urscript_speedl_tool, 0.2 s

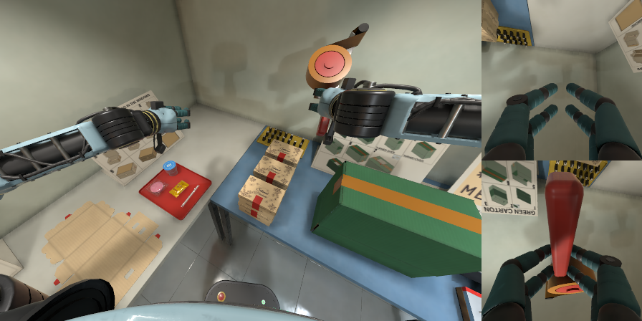R 248 229 421, 25 39 89, -96 0 27, 16, tips 19 -18 129, 19 14 128, -19 14 129, -19 -18 129. L -192 299 454, 24 43 87, -96 0 27, 11, tips 19 14 131, 19 -14 131, -19 -14 131, -19 14 131. Base. Head 6 49. Camera 668, 0 76 66, 100 0 0

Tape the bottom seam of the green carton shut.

speedl(in_tool([-0.001, -0.001, -0.003, 0.00, -0.03, -0.01]), a=5) # right
rq_move(253) # right
set_thumb([0.000, 0.000, 0.000]) # right
set_index([0.000, 0.000, 0.000]) # right
set_middle([0.000, 0.000, 0.000]) # right
set_ring([0.000, 0.000, 0.000]) # right
speedl(in_tool([0.000, -0.001, -0.002, 0.00, 0.00, 0.00]), a=5) # left
rq_move(228) # left
set_thumb([0.000, 0.000, 0.000]) # left
set_index([0.000, 0.000, 0.000]) # left
set_middle([0.000, 0.000, 0.000]) # left
set_ring([0.000, 0.000, 0.000]) # left
set_base([0.162, 0.116, 0.08])
set_head([0.00, 0.00])
